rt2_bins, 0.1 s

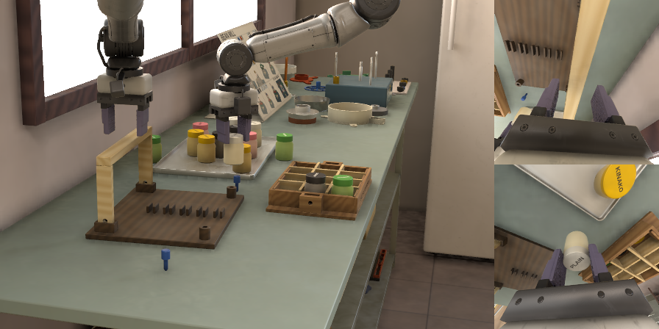R 130 24 116, 0 0 -100, -48 -88 0, 39. L 198 310 179, 0 0 -100, 93 36 0, 55. Base. Camera -806 1523 539, 50 -83 -27, -85 -52 2

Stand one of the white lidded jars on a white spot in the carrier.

0 110 133 130 128 128 128 175 128 128 128 128 128 128 106 128 128 128
